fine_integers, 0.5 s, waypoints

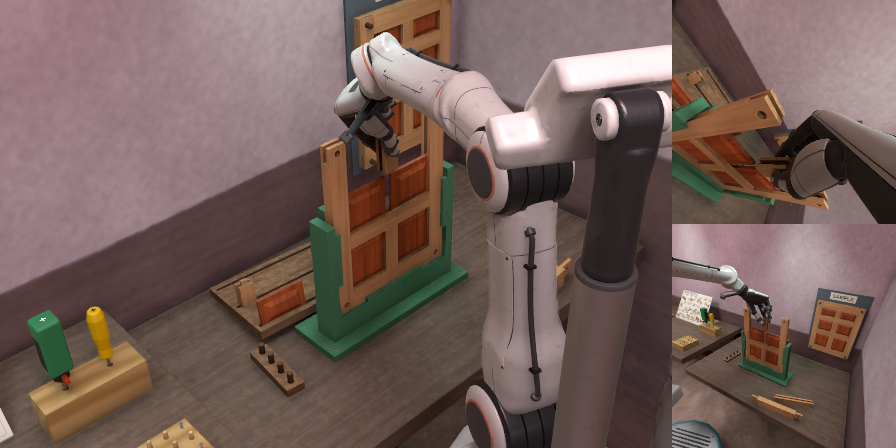R 523 -421 402, -16 -50 -85, 96 -29 -1, 19, tips 22 50 178, 30 90 181, 5 89 181, -14 57 94, -31 56 85. Base. Camera -205 745 1133, 49 -67 -55, -83 -56 -5
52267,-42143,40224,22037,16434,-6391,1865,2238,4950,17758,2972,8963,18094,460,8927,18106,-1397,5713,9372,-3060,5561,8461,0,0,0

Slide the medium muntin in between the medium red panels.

52274,-42085,38213,22002,16302,-6368,374,2273,6908,17191,2932,8016,17861,553,7703,17615,-1403,5743,9346,-3045,5604,8459,0,4,0
